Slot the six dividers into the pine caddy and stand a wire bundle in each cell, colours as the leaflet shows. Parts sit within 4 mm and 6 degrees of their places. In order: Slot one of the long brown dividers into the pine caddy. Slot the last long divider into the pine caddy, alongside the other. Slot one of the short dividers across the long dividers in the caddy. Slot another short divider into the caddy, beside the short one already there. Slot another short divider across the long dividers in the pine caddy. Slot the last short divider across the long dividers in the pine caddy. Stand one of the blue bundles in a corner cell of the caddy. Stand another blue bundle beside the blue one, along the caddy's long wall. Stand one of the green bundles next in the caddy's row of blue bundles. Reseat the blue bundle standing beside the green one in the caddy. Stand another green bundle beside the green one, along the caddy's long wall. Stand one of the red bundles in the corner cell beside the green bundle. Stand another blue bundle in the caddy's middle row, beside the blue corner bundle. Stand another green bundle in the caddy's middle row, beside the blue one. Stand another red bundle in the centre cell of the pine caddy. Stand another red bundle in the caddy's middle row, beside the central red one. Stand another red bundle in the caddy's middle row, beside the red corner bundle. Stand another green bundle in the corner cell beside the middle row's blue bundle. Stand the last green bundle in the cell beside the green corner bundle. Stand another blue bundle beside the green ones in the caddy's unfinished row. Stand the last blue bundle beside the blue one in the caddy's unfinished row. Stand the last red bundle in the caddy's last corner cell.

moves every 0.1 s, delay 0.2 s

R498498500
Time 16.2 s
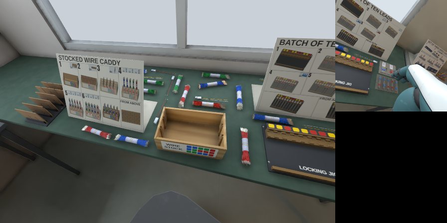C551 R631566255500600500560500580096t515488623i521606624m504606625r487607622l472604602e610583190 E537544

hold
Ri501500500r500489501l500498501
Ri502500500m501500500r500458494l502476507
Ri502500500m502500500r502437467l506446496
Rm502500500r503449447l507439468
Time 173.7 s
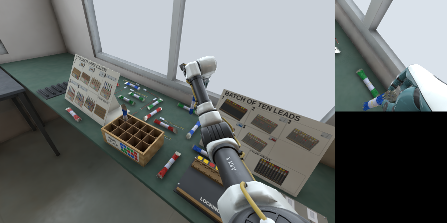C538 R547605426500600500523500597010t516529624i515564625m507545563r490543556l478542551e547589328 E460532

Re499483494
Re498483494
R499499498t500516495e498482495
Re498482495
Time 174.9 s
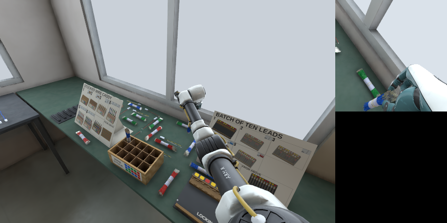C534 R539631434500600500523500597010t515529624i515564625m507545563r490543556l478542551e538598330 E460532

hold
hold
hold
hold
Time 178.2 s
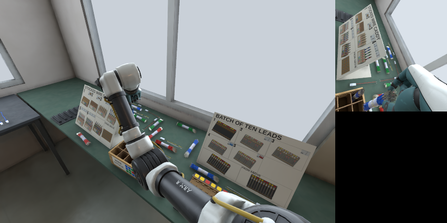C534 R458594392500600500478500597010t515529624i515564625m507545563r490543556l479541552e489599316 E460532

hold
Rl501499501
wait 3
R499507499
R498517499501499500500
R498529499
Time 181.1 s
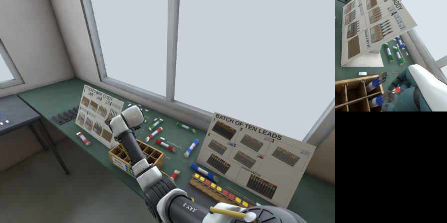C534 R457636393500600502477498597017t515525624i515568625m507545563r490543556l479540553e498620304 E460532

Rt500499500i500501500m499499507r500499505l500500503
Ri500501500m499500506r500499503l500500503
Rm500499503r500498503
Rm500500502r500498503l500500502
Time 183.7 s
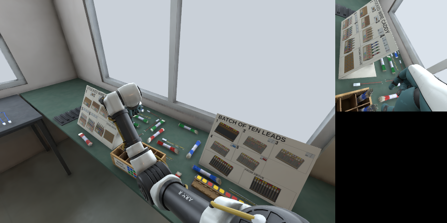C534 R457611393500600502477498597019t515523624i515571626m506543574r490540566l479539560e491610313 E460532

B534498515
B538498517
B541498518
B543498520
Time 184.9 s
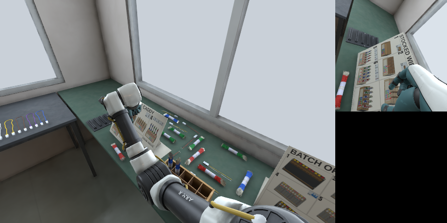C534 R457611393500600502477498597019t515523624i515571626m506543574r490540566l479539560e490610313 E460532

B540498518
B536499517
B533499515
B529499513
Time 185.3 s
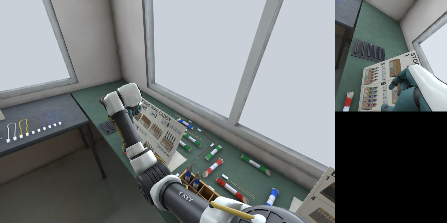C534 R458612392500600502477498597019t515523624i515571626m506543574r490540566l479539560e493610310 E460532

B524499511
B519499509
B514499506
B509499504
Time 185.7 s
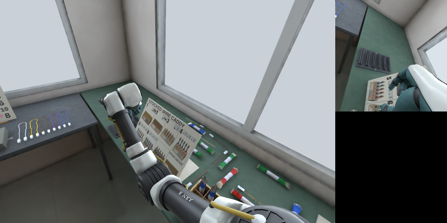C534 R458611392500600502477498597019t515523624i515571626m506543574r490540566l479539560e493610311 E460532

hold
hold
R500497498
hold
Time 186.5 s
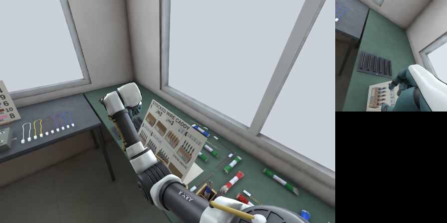C534 R457611393500600502477498597019t515523624i515571626m506543574r490540566l479539560e493609311 E460532

hold
R507495504501502503500
R515491510503505506500
R525486518504507509500
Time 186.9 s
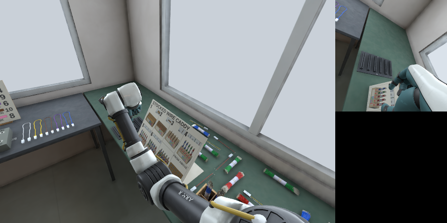C534 R457611393500600502477498597019t515523624i515571626m506543574r490540566l479539560e493610312 E460532

R531482522505509512500
R539478526506510514500
R543477526507511515500
R546478526507511514500
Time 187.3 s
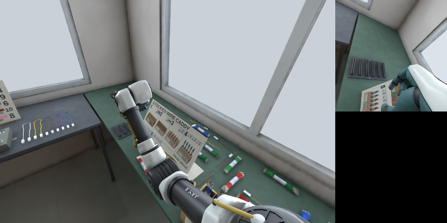C534 R468606402486599509489490599019t515523624i515571626m506543574r490540566l479539560e506611318 E460532

R547479524506510514500
R550483523506510513500
R552487522505510512500
R553495520503510510500
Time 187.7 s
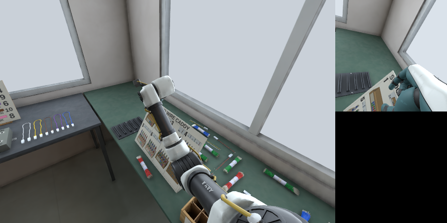C534 R486597413469593521507481598019t515523624i515571626m506543574r490540566l479539560e528610323 E460532

R553502518502510508500
R552512516500509507500
R552518514499509506500
R551524511497509506500
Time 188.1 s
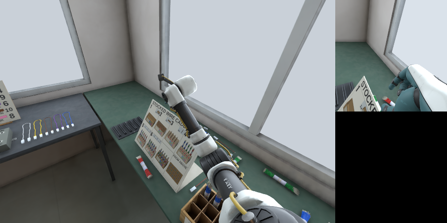C534 R507597422460587529523479595019t515523624i515571626m506543574r490540566l479539560e552606323 E460532

R548528508496510506500
R546532506496510506500
R545534503496509505500
R544537501496509505500
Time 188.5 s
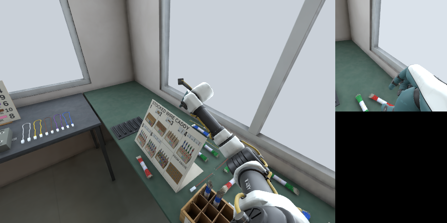C534 R529610427456585531539487591019t515523624i515571626m506543574r490540566l479539560e570600318 E460532

R541538498496509505500
R537541494497509504500
R534543490498508504500
R528546485498506503500
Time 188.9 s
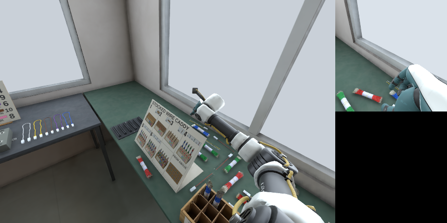C534 R544624427454583531549494587019t515523624i515571626m506543574r490540566l479539560e582595312 E460532

R522546481499505503500
R515543478
R510538478500501502500
R505529481501500502500
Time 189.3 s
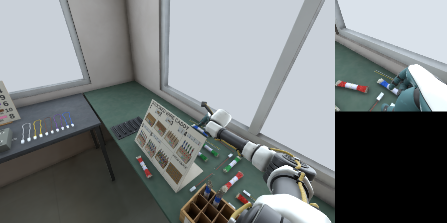C534 R556646421453582534557498582019t515523624i515571626m506543574r490540566l479539560e588596306 E460532

R502521484501500503500
R501511490
hold
R499498498
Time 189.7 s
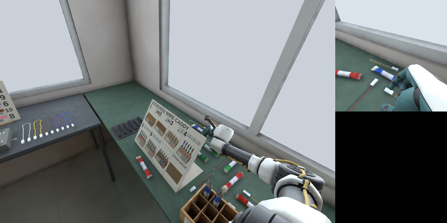C534 R557655415451580534557499582019t515523624i515571626m506543574r490540566l479539560e589599301 E460532

hold
hold
R500508499500501499500
R499518499
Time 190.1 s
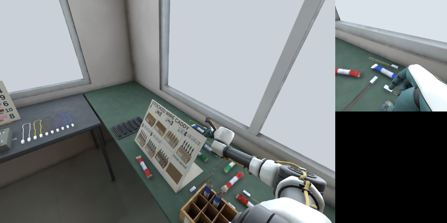C534 R557656415450580534557499582019t515523624i515571626m506543574r490540566l479539560e590599301 E460532

R498527499500502500500
R498528499
R498524499
R498516499
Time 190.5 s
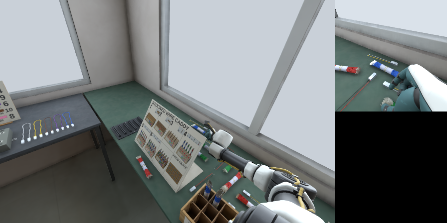C534 R557664415451580535558499581019t515523624i515571626m506543574r490540566l479539560e582610300 E460532

R499507498
hold
R500498499
hold
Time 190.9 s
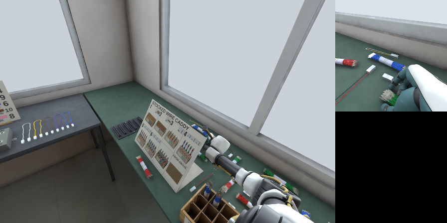C534 R557670415451580535558499581019t515523624i515571626m506543574r490540566l479539560e579613299 E460532

hold
Rt500504501i500495500
hold
Rt500505500i500494500
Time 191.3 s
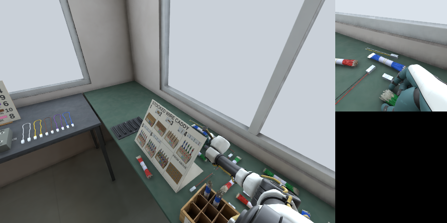C534 R557670415452580535558499581016t515525625i515569626m506543574r490540566l479539560e579613299 E460532

Rt500506500i500494500
Rt500502499i500498499
Rt500504499i500496499m500500499r500500499l500500498
Rm500500498r500500497
Rt500506499i500495499m500500497l500500497
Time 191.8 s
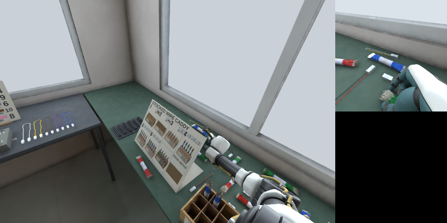C534 R557670415452580535558499581012t515527625i515566626m506543574r491540566l479539560e579613299 E460532

Rm500500497r499500497
hold
hold
R500488499499501499500
R500476500499503499500
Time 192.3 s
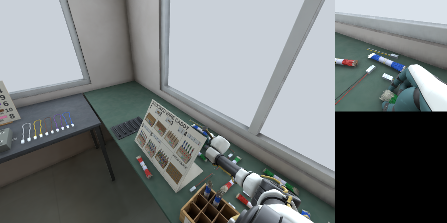C534 R557670415452580535558499581012t515528625i515566626m506543570r490540562l479539557e579613299 E460532

R501461501498505498500i501495499m500500499r500501499l500501499
R501453501497506496500
R501444502495506494500
R500442502493507492500
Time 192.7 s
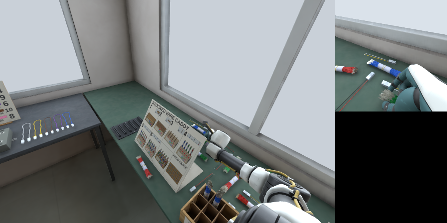C534 R558657416456582536563500577011t514528625i515565626m506543570r490541561l478540556e586604301 E460532

R499440502491507491500
R499444502491507490500
R500449503491506491500
R500455502491505491500
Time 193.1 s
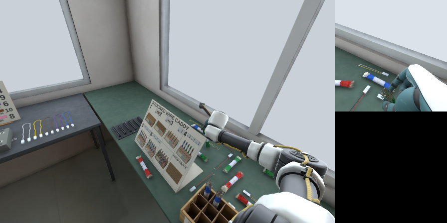C534 R558635417470590531571499571010t514529625i515565626m506543569r490541561l478540556e589587309 E460532

R501460502490504491500
R500462502490504491500
R499464502490505492500
R498464502490505491500
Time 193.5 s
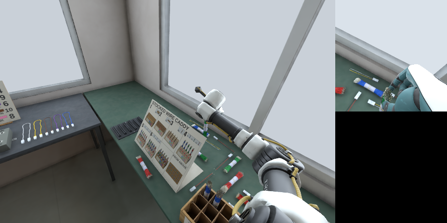C534 R560619418483597520575500566010t514529625i515565626m506543569r490541561l478540556e576595317 E460532

R498465502490504491500
R498468501490504492500
R498474501491503493500
R498479500493502494500
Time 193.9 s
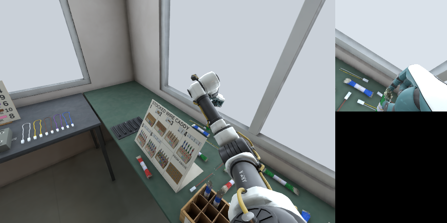C534 R560606418494600507579500561010t514529625i515565626m506543569r490541561l478540556e554595328 E460532

R499487499496501496500
R500493499498501498500
hold
R500498498
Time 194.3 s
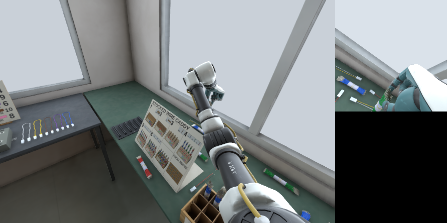C534 R560600419500600499581500559010t514529625i515565626m506543569r490541561l478540556e544590333 E460532

hold
hold
Rt502506499i501494499l501500500
R500497498t502512497i501489497m500500499l501500499
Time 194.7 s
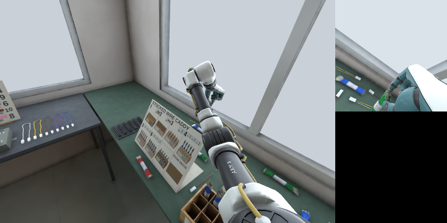C534 R560600419500600499581500559010t515529625i515565626m506543569r490541561l478540556e544590333 E460532

Rt502517495i502483495m500500497r500501498l501500498
Rt502518494i503482494r500501497
Ri503482494m500500497l500501498
Rm500500497r500501497l500501498
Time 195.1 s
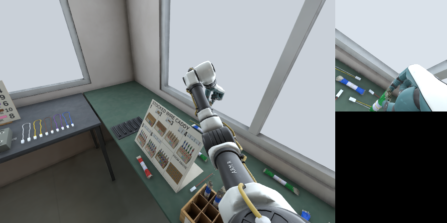C534 R560600419500600499581500559009t515530624i515564626m507543567r490542560l479540554e544590333 E460532

Rt501517495l500501498
Rm500501498r500501498l500501498 B498502499
B492506494
B483513488
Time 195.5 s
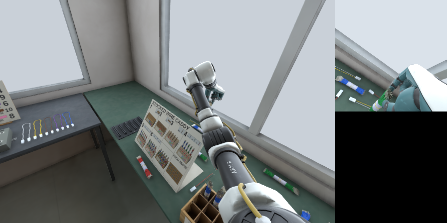C534 R560600418500600499581500559009t515530624i515564625m507544564r490543557l478542551e544590333 E460532

R501495494501500500500 B475521482
B467528477
B460533473
B456537470
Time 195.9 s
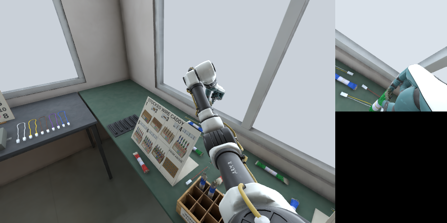C534 R560600417500600499581500559009t515530624i515564625m507544564r490543556l478542551e543590334 E460532

B453539467
B451541465
B452541465
B453541466
